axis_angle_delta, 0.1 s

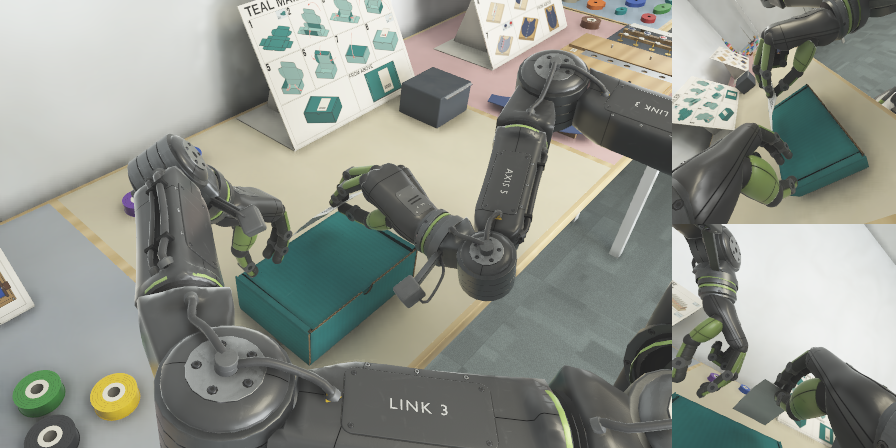R 495 71 175, 82 -2 -58, 57 -6 82, 0, tips 15 42 123, 24 52 125, 6 53 125, -10 43 55, -22 42 51. L 537 188 118, -1 0 -100, -9 100 0, 23, tips 15 -28 124, 24 -66 125, 6 -66 125, -10 -40 66, -22 -39 59. Base. Camera 78 540 669, 52 -56 -65, -73 -69 2

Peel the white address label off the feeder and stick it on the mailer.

right position: 0.0 0.0 -0.1; rotation: -0.01 -0.09 1.00 0.3; thumb: 0.1 0.7 -0.3; index: -0.1 -0.5 -0.2; middle: 0.0 -0.4 -0.2; ring: 0.0 -0.1 0.0; little: 0.0 0.0 0.0
left position: 0.0 -0.1 0.0; rotation: 0.69 -0.65 -0.32 0.4; gripper: 2.3; thumb: 0.0 0.0 0.0; index: -0.1 0.1 -0.1; middle: 0.0 0.0 0.0; ring: 0.0 0.0 0.0; little: 0.1 0.0 0.0
base: 0.0 0.0 0.0
